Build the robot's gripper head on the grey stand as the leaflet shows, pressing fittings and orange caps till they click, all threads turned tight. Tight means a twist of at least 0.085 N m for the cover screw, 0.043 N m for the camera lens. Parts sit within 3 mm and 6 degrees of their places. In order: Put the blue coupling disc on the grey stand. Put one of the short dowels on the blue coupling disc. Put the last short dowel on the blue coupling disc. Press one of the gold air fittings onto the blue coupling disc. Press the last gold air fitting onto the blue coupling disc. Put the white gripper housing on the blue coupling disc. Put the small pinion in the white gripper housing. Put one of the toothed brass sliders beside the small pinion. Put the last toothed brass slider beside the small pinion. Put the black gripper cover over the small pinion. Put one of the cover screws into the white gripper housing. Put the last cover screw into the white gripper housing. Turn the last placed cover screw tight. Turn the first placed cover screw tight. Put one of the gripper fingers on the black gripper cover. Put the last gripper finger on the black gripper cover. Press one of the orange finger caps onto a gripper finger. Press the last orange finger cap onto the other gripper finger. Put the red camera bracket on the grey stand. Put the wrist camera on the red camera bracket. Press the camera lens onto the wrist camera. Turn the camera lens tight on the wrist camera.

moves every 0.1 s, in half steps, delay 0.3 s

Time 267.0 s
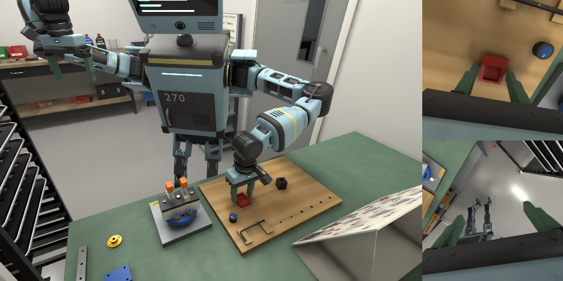C532 R394549425500600500402500519110e348531475 L529641388501600501411501454053e590567430

hold
L500500500500500500460
L500500500500500500460
L500500500500500500460
L500500500500500500490
L500500500500500500490
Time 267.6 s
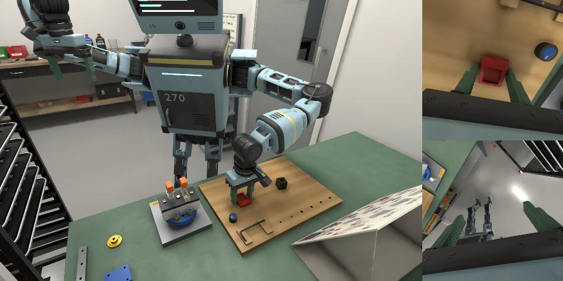C532 R394549425500600500402500519110e348531475 L529643388501600501411501454052e590568429

L500496500500500500490
L500490500
L500478500
L500472500
L500474500
L500482500e500486500
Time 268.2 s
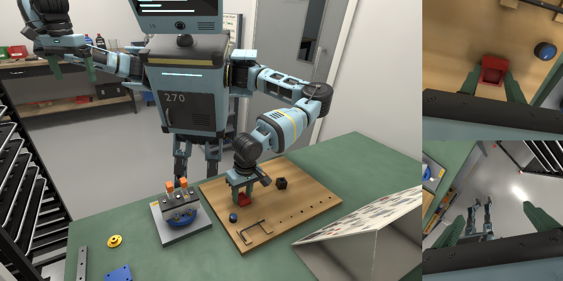C532 R395549425500600500402500519110e348531475 L529643388501600501411501454043e590568430

L500490500
hold
hold
hold
L490478500
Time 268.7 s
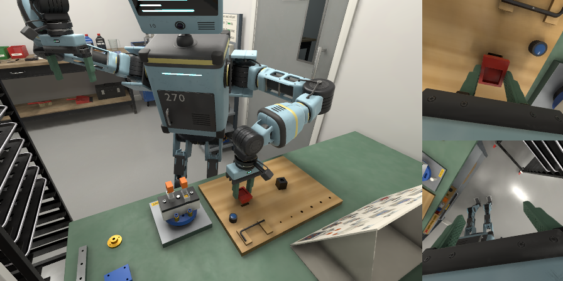C532 R395548425500600500402500519110e348530475 L529637388501600501411501454043e590565430

L474454500
L450438498498502499500
L430434498
L418432496500502500500
L413434497e435466463
